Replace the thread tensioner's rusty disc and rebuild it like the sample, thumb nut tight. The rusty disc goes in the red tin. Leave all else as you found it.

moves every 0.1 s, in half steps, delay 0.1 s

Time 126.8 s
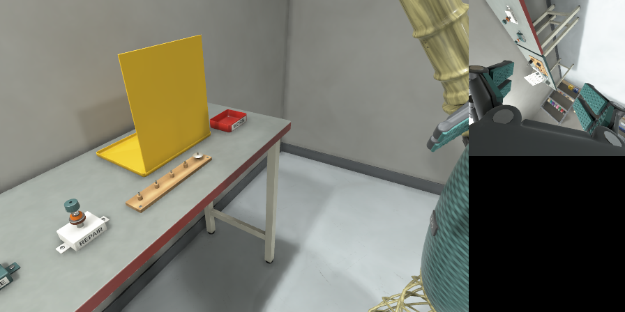C532 R558544307415550482542542419112e584485432

hold
Re487510500
Re465526498
Re451538496
Re450540495
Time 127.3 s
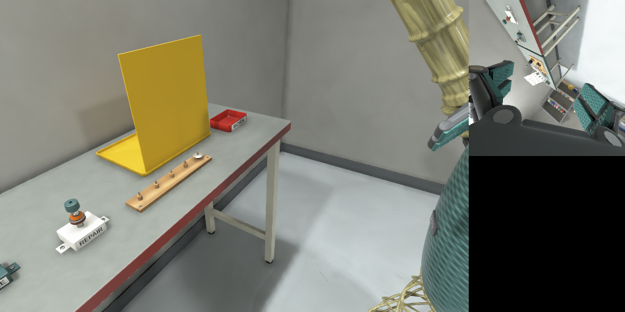C532 R558543307415550482542542419112e580488432

Re466528495
hold
hold
B502500501
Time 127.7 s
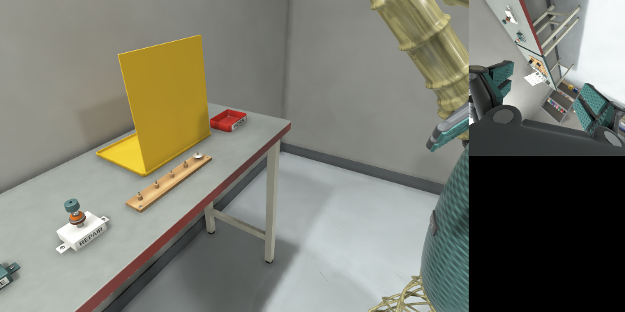C532 R558544307415550482542542419112e573494431

B510500505
B522500510
B534500516
B545501521
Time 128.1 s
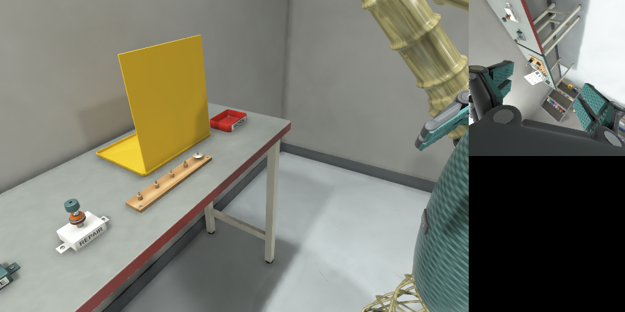C532 R553544308415550481543542420112e567494432

R499500498 B553501526
B559501527
B562502529
B563502530
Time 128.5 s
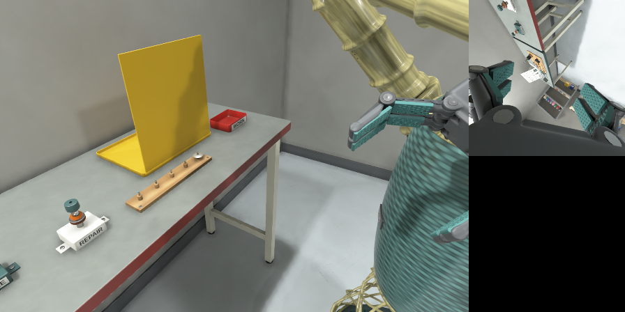C532 R535544309417550474549542424112e541493434

B560502526
B554501523
B545501520
B535501516
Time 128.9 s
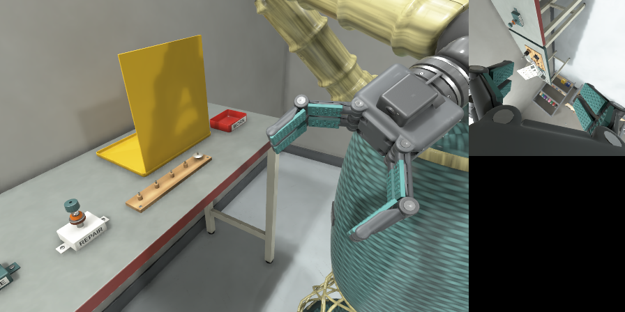C532 R515544310420550468555542428112e510494434

R502500499 B523500510
B511500504
hold
hold
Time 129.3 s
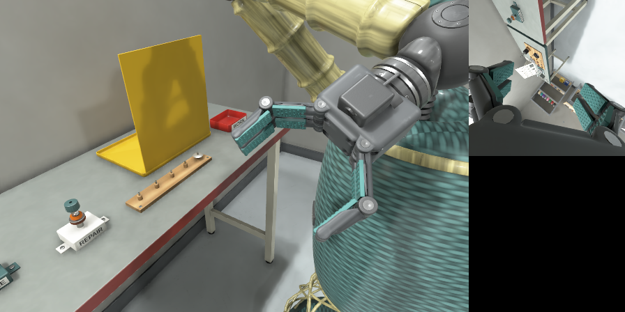C532 R508544309421550465557542429112e497494433

hold
hold
hold
hold
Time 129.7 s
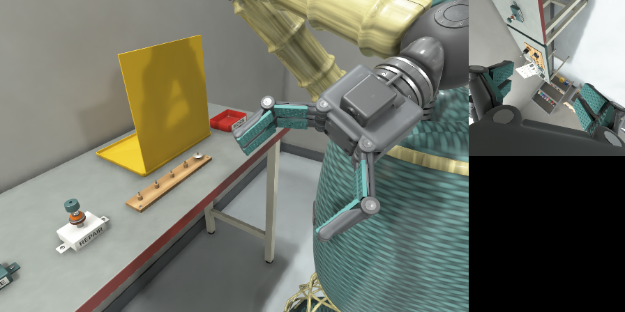C532 R508544309421550465557542430112e497494433

B496500500
B485500500
B470500500
B460500500
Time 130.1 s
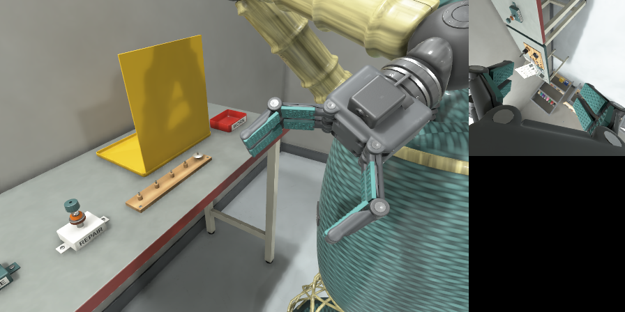C532 R512544308421550465557542429112e500494433

B460500500
B470500501
B485500501
hold
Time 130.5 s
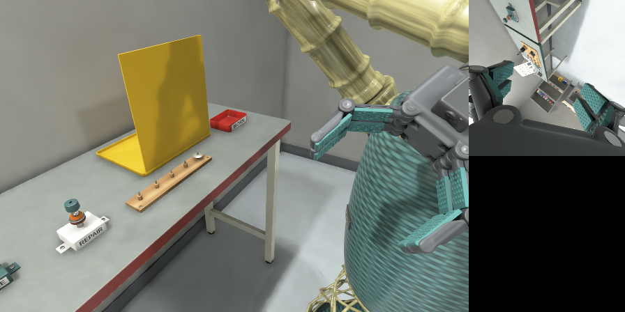C532 R528543305420550465557542430112e515493429

hold
hold
hold
R484504509499502498460
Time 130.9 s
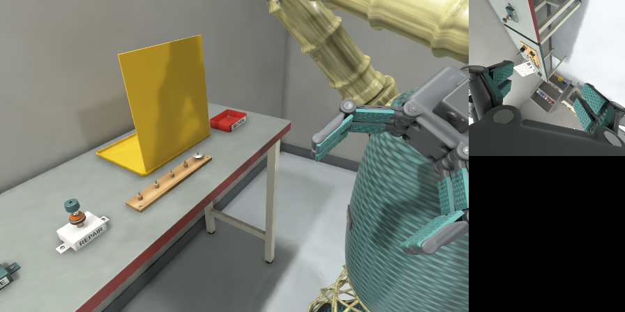C532 R528544305421550465557542430112e516494429

R462510521500504494460
R439516536499508490460
R425520544498510486460
R418524548498510484478e463554569
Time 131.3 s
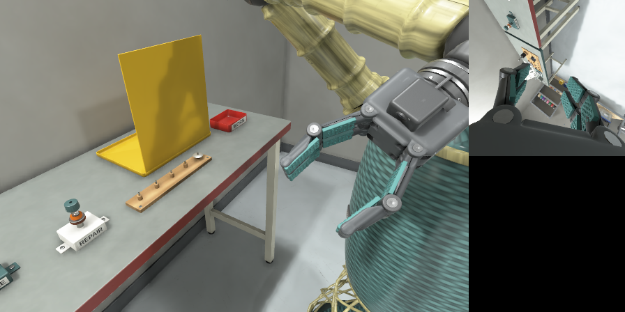C532 R518546310422554468556539427065e513497435

R413524552498512484500e463558569
R411524554498512486500e471554568
R411524552500512485500e475552567
R413522552500512484500
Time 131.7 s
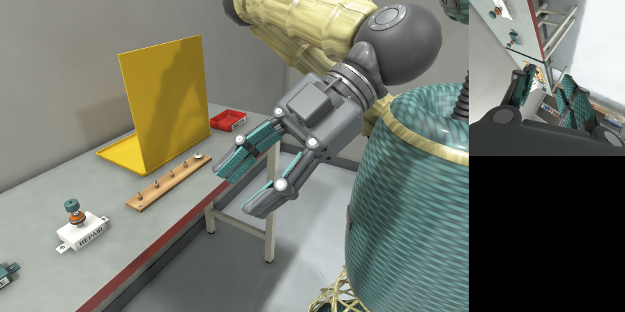C532 R499552322427563474554531422050e506509450

R413524552498512484500
R413524552498512486500
R413524552500510485500e487550549
R413522552500512484500e486552547
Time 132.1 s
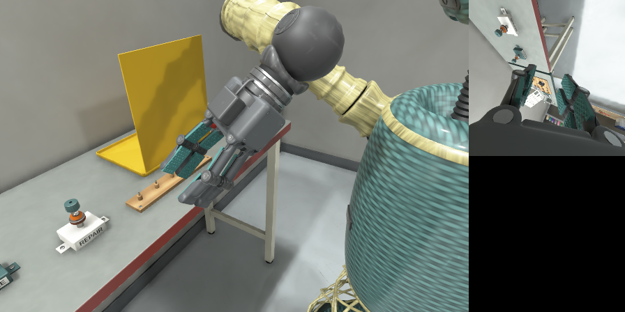C532 R479557334433571479550523417050e502520463

R413524552498512484500e491548542
R413522552498512486500e494542537
R413522552498512486500e493540533
R412524550498512486500e494538529
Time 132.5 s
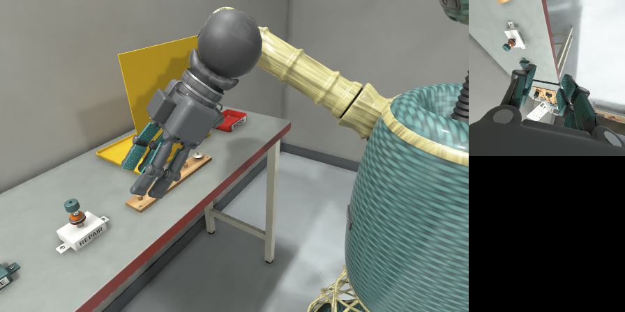C532 R459562345441579484545516412050e500531473

R412524550498512486500e494536523
R413524552500512485500e493534519
R417522551500512484500e491532513
R423520545497512482500
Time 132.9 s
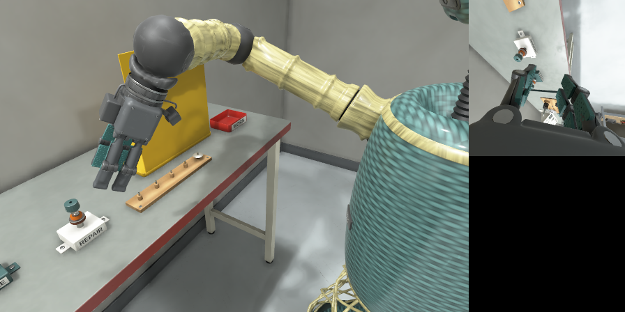C532 R442567355448584487540511409050e498539478

R430520540497514482500
R432524538499514482500
R429532537500514484500
R430544532500512485500e482534488
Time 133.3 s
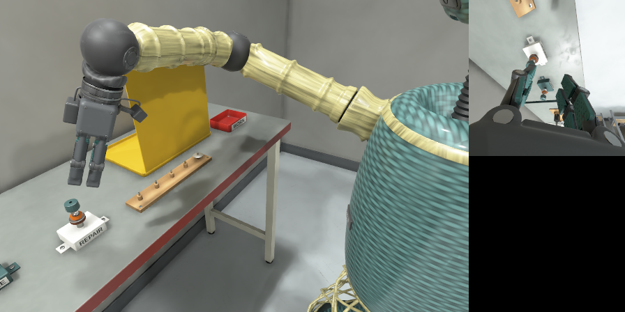C532 R426572365460591490532504405050e496545478

R435552529499510488500
R452546520500508492500
R470532511500506494500
R488514503
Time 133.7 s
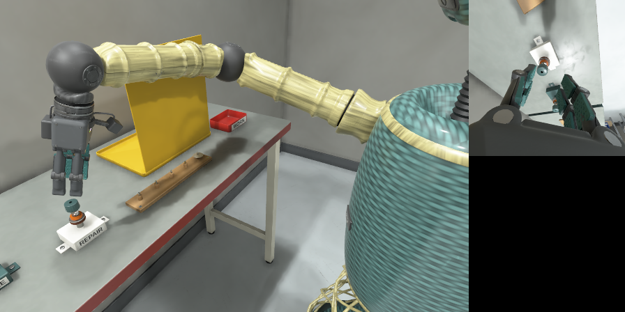C532 R412583371469595492524500403050e492552476

hold
hold
hold
hold
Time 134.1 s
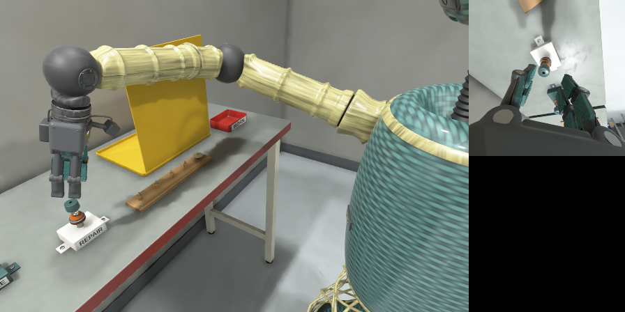C532 R411584372470595492523500403050e492553475

hold
R499500498
hold
R501500498
hold
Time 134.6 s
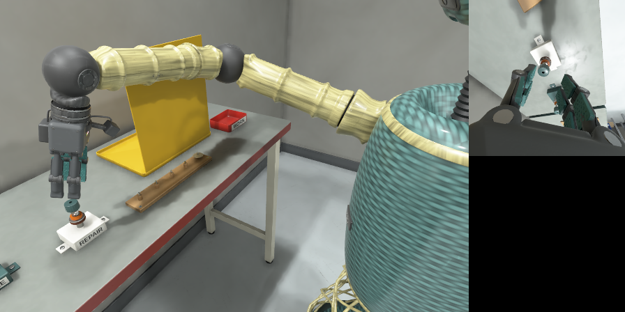C532 R410584371470595492523500403050e492553475

hold
hold
R496504501500500494494
R492510502503500487500
R488518501505500480500
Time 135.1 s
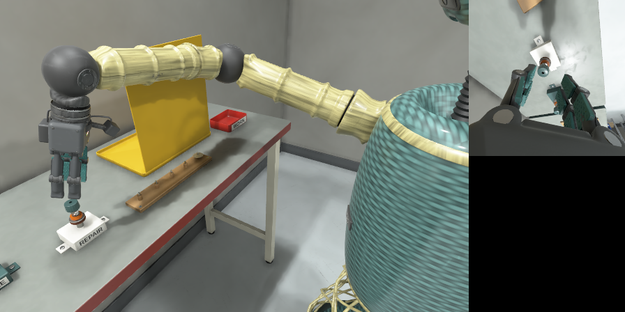C532 R411584371471596492523499403048e491553474

R486522502507500473500
R486522502508500471500
R488524501509500473500
R490530501507500479500
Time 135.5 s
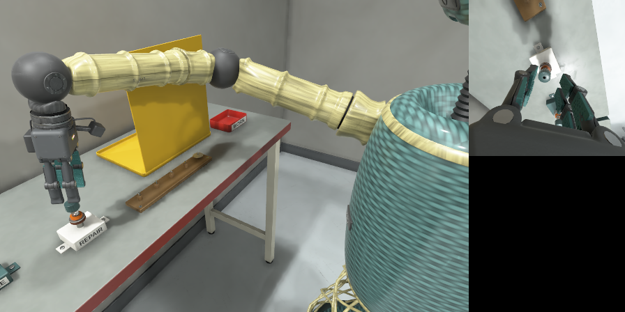C532 R408589372490599497523499403044e487554466

R490536503503500489500
R495538504
R498534501
R500518500
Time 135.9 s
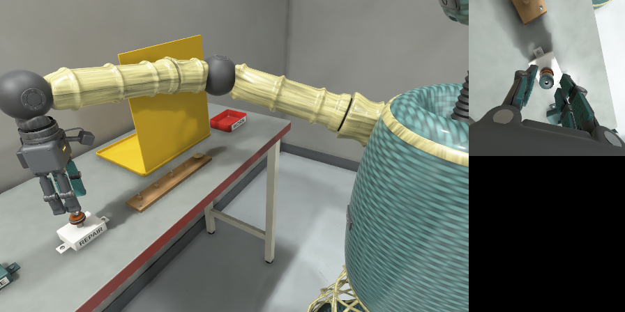C532 R406596373500600500524500403044e485558461

hold
R500500500
hold
hold
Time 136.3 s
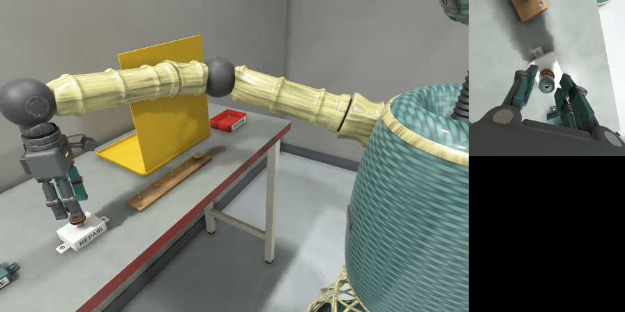C532 R405599373500600500524500403044e484559462

hold
R502498499500458500468e496512499
R502498499500414500500
R500500500500400500500
R500500500500398500500
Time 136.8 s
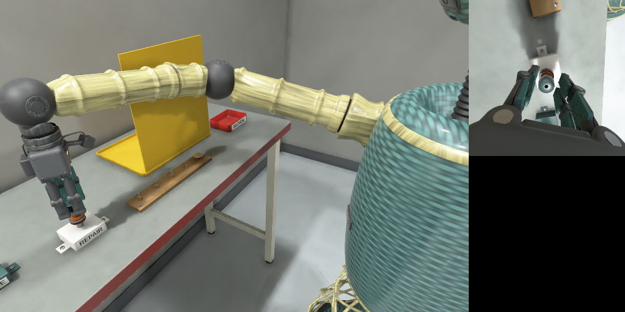C532 R406598372500600500544500410039e484561462

R499500498500398500500e495514495
R501500498500398500500
R501500498500398500500
R501500498500398500500
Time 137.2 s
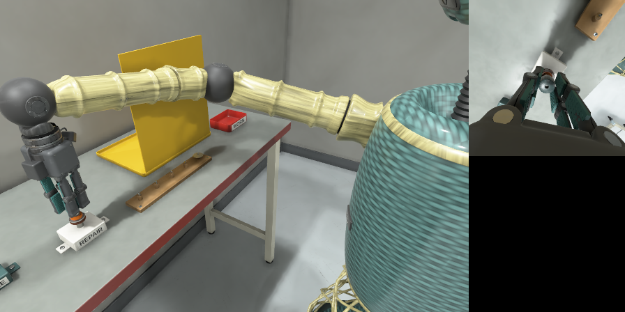C532 R405599373500600500597500476026e483563462

R501500498500398500500e498514501
R501500498500398500500
R502500499500398500500
R502500499500398500500
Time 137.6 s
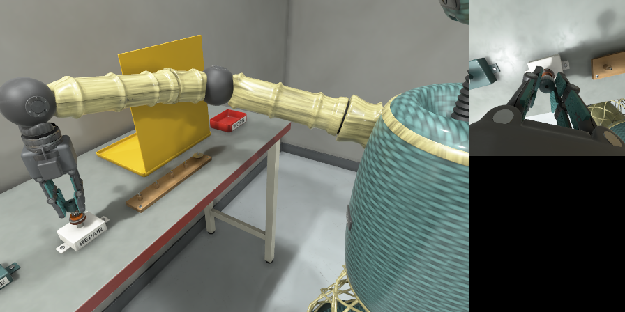C532 R405599373500600500591500542026e483565461

R502500499500398500500e498514501
R501500498500398500500
R501500498500398500500
R502500499500398500500
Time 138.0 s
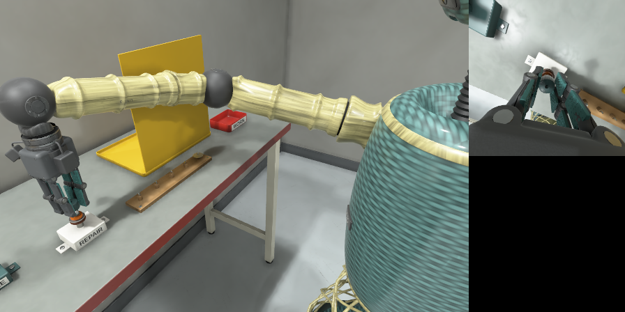C532 R405598373500600500526500596026e482567461

R502500499500412500500
R502500499502450499500
R502500499502498499510e507474502
R502500499500550500500e518424503
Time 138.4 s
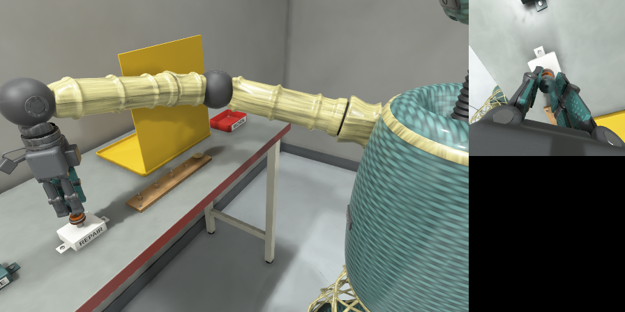C532 R405598372500600500467500595026e482568461

R501500498501588502500e527382494
R502496499502604501500e536364481
R501496502500606500500e531394479
R499496502498606501500
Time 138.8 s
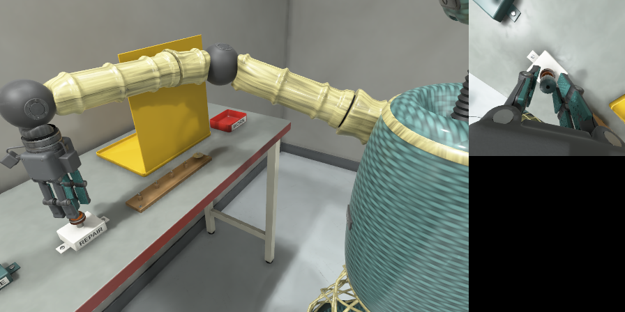C532 R406599372500600501521499598036e488546459

R499500502498604501500
R500500500500604500500
R502498499500606500500
R500498500500606500500e513464486
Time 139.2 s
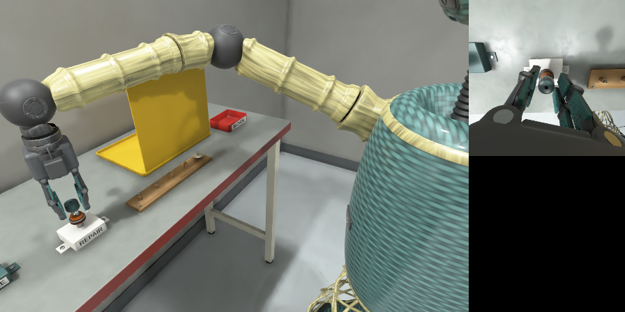C532 R405599373500600500585500553036e491536457

R500500500500604500500
R500498500501604502500
R502500499501604502500
R500498500500606500500
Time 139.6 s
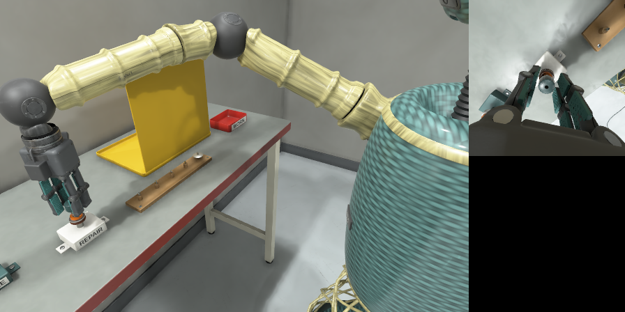C532 R405599372500600500597500476036e493529453

R500500500500606500500
R500500500500580500500
R502498499500534500476
R500498500500478500500e494514510
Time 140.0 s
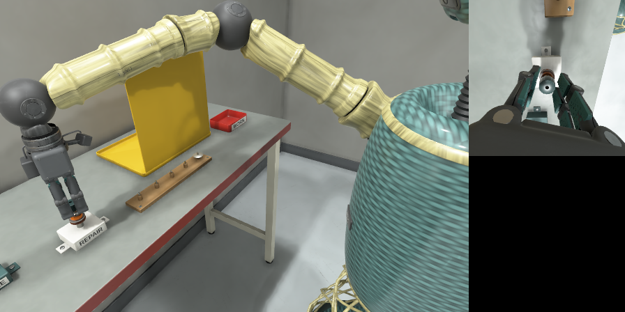C532 R406599372500600500557500418036e496523450

R500500500500426500500
R500502500500400500500
R500502500500394500500
R499502498500394500500
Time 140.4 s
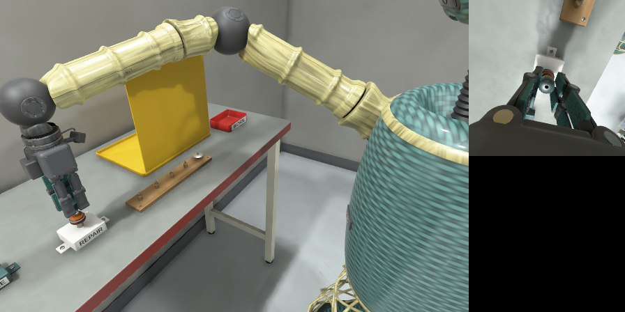C532 R406598373500600500585500448026e494528453

R499502498499394498500
R501502498499392498500
R501502498499392498500
R502502499499392498500
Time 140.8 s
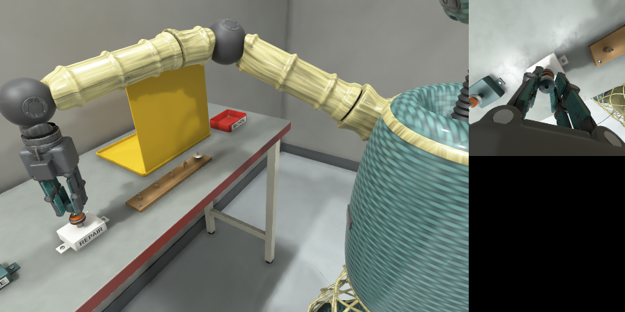C532 R405598373499600501597501524025e491535456

R502502499499394498500
R502502499499394498500
R502500499501394498500
R504500499501394498500
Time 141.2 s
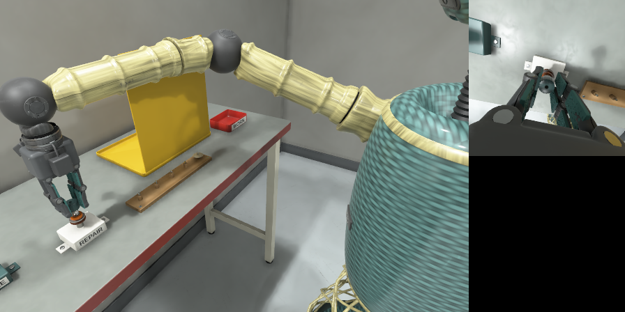C532 R405598373499600500551501586025e489541459

R504500499501392498500
R504500499501400498500
R504500499501438498500
hold
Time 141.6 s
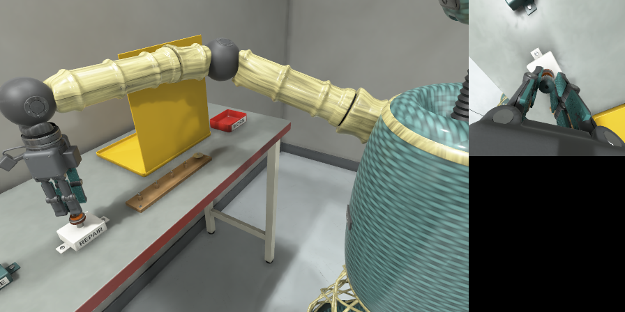C532 R405598372499600500476500597025e488547460

R502500501502494499500
hold
hold
R500500500500500500500
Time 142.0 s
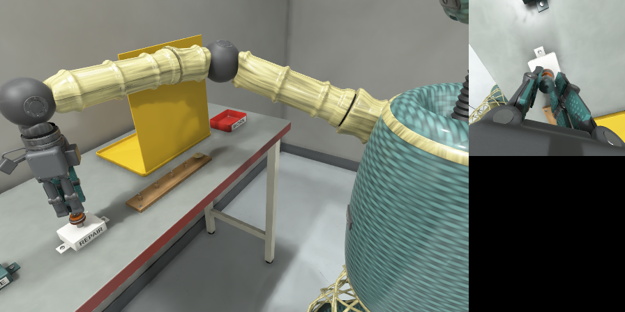C532 R405598372499600500467500594025e487548460

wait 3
R502500499500544500510e507476494
R502500499500588500500
R502500499500604500500
R502500499500604500500
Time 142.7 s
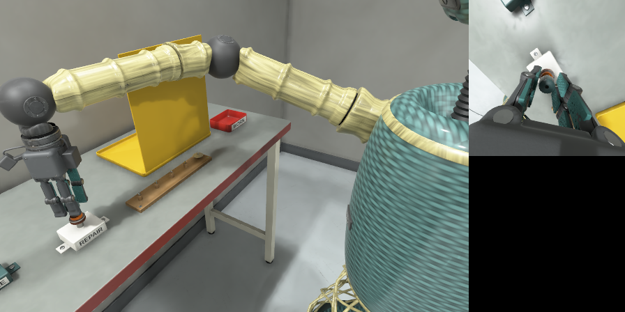C532 R405598372499600500489500599032e488544459

R500500500500604500500
R499498498500604500500e509468487
R499498498500604500500
R502500499500604500500
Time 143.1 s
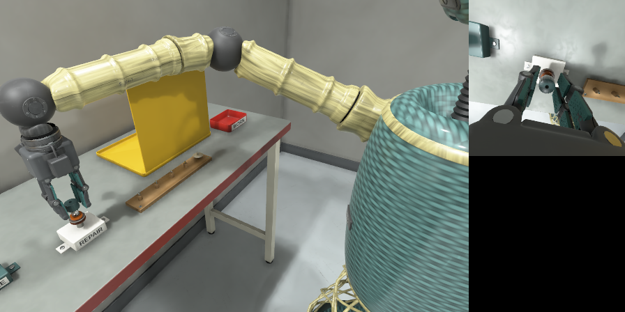C532 R405598372500600500570500571036e490538457

R501500502500604500500
R500500500500604500500
R499498498501604502500e514464482
R500500500501604502500
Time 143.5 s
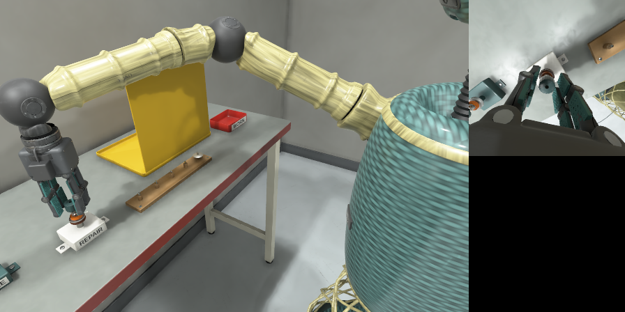C532 R405598372500600500600500500036e492532454

R502498499500606500500
R501500502500608500500
R500498500501588502500
R501498498501544502500
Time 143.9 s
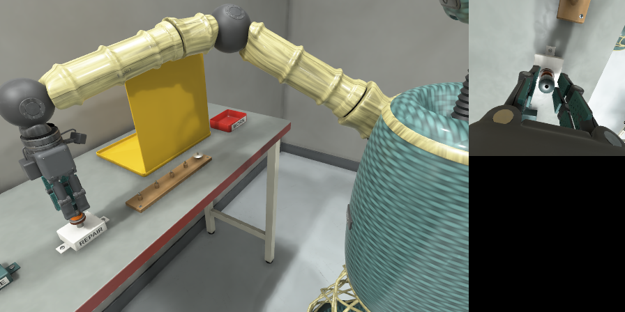C532 R405598372500600500569500428036e495524450

R500498500500490500476
R499502502499436498500e493518512
R500502500499404498500
R501500498500394500500
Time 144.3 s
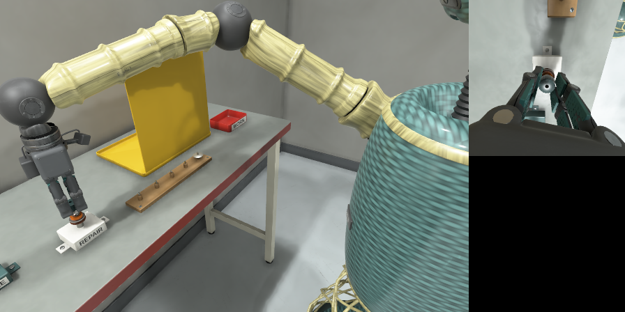C532 R405598372500600500564500423026e495524450

R501500498498394501500
R500500500499394498500
R500500500499394498500
R499500498499394498500
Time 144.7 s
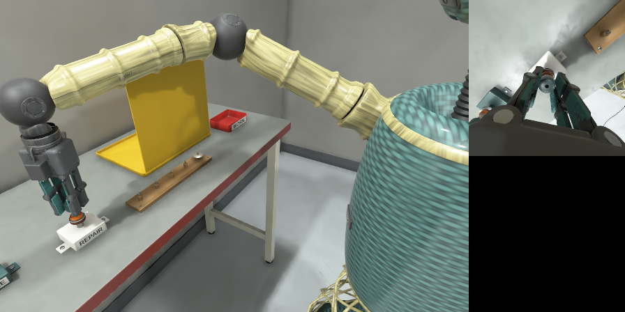C532 R405598372500600500600500491026e492531454

R499500498499394498500
R499500498499396498500
R499500498499396498500
R499500498499394498500e491526507
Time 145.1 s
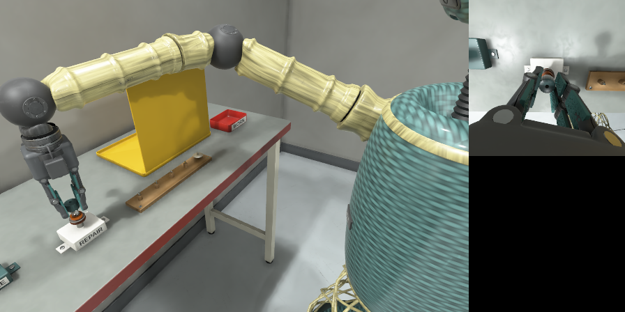C532 R405598372499600501569500572026e490538457

R499500498499394498500
R499500498499394498500
R499500498499398498500
R499500498500432500500
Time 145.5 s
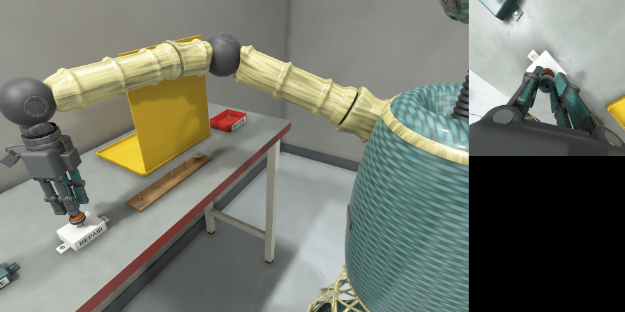C532 R406598372500600500507500600026e488544459

R499500498500474500510
R499500498500528500509
R499500498500574500500
R499500498500596500500
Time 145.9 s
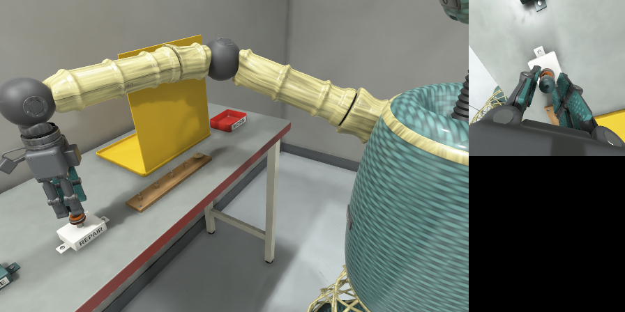C532 R405598372500600500476500597035e488546460

R502500499500602500500
R500498500501602502500
R500498500500602500500e511466488
R502498499500604500500
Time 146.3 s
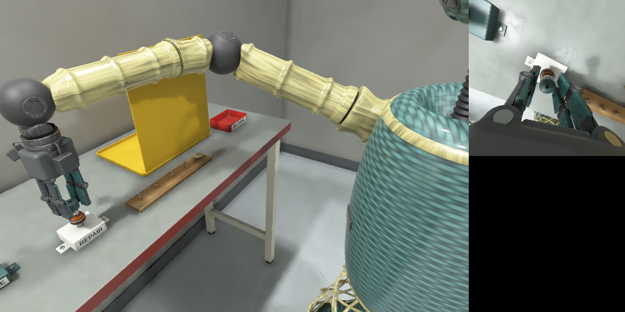C532 R405598372500600500549500587035e489541458

R502500499500606500500
R500500500500606500500
R498500501500606500500
R500498500500606500500
